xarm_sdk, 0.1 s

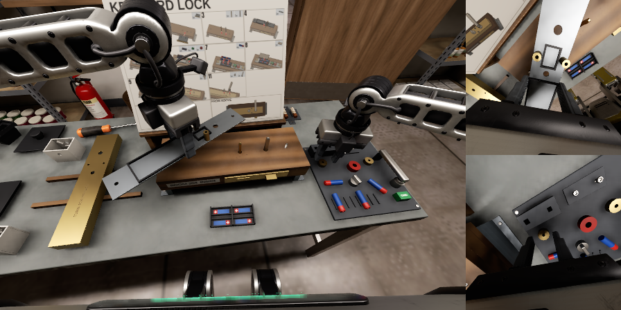R 425 -281 40, 0 1 -100, -17 -99 -1, 38. L 375 103 171, -1 1 -100, -77 -64 0, 57. Base. Head -1 53. Camera 114 -2 468, 60 -1 -80, -2 -100 0
right.set_servo_cartesian([425.0, -281.2, 40.2, -179.7, 0.0, -9.7])
right.set_gripper_position(292)
left.set_servo_cartesian([374.9, 103.3, 171.3, -180.0, 0.6, -50.0])
left.set_gripper_position(444)
base.move(0.0, 0.0, 0.0)
head.move(-1.3, 52.8)

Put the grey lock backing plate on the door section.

right.set_servo_cartesian([424.5, -281.4, 40.4, -179.7, 0.0, -9.7])
left.set_servo_cartesian([392.7, 49.9, 165.3, -180.3, 0.2, -66.5])
left.set_gripper_position(366)
base.move(-0.1, 0.0, 0.0)
